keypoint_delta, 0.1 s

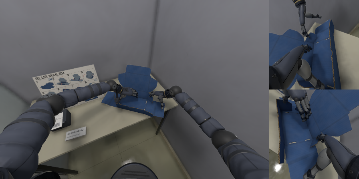R 173 638 460, -8 99 -12, -49 6 87, 96, tips 15 -26 115, 21 119 116, 4 121 117, -13 120 113, -28 116 93. L -51 630 491, -3 98 17, -97 1 -24, 96, tips 15 25 115, 21 -119 116, 4 -120 117, -12 -120 113, -28 -117 93. Base. Camera 704, 0 73 69, 100 0 0

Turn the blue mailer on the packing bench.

R500500500500501500500501500t500500500i500500500m500499500r500500500l500501499 L503535509501500501501500502t500500500i500500500m500499500r500499500l500500500
